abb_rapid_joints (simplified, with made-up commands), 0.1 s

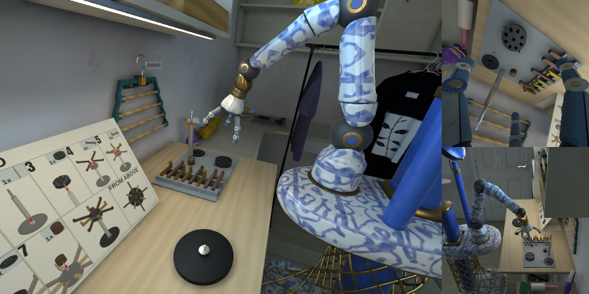R joints 8 9 -5 121 9 33 -111, 488 -84 1040, 31 0 -95, -1 100 -1, 142, tips 0 -82 147, 71 41 147, -71 41 147. Torso joints 573. Base. Camera 278 676 1316, 24 -88 -41, -95 -30 9
MoveAbsJ [8.4,9.0,-5.3,121.1,8.7,32.7,-110.8], v10, fine, tool0;
g_MoveTo 142.1;
Set_thumb [0.0,-81.9,146.6];
Set_index [70.8,40.8,146.7];
Set_middle [-70.8,40.9,146.7];
Set_torso [572.5];
Set_base [0.0,0.0,0.0];

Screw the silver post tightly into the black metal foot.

MoveAbsJ [11.3,11.6,0.2,119.5,0.9,29.5,-118.0], v300, fine, tool0;
Set_thumb [0.0,-81.8,146.7];
Set_index [70.7,40.8,146.8];
Set_middle [-70.7,40.8,146.8];
Set_base [-0.1,0.0,0.0];
